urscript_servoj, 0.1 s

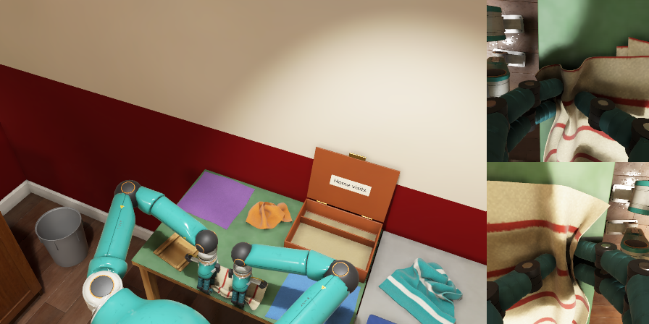R joints 128 57 -86 128 98 -78 -89, 379 -66 16, -2 0 -100, -99 -10 2, 15, tips 0 -19 144, 12 13 146, -12 12 146. L joints 130 55 -88 128 -82 77 99, 376 55 16, -1 -1 -100, 100 0 -1, 12, tips 0 15 144, 12 -13 146, -12 -17 146. Torso joints 296. Base. Camera -341 -406 1336, 68 32 -66, 43 -90 0
servoj([2.2336, 0.9986, -1.5031, 2.2309, 1.7094, -1.3690, -1.5450]) # right
rq_move(225) # right
set_thumb([0.000, -0.019, 0.144]) # right
set_index([0.012, 0.013, 0.146]) # right
set_middle([-0.012, 0.012, 0.146]) # right
servoj([2.2743, 0.9626, -1.5397, 2.2267, -1.4330, 1.3373, 1.7350]) # left
rq_move(230) # left
set_thumb([0.000, 0.015, 0.144]) # left
set_index([0.012, -0.013, 0.146]) # left
set_middle([-0.012, -0.017, 0.146]) # left
set_torso([0.296])
set_base([0.000, 0.000, 0.0000])

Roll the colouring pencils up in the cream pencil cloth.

servoj([2.2300, 0.9951, -1.5044, 2.2314, 1.7121, -1.3675, -1.5437]) # right
rq_move(222) # right
set_thumb([0.000, -0.021, 0.145]) # right
set_index([0.012, 0.013, 0.147]) # right
set_middle([-0.012, 0.013, 0.146]) # right
servoj([2.2674, 0.9592, -1.5440, 2.2316, -1.4340, 1.3339, 1.7385]) # left
rq_move(223) # left
set_thumb([0.000, 0.017, 0.145]) # left
set_index([0.012, -0.014, 0.147]) # left
set_middle([-0.012, -0.018, 0.146]) # left
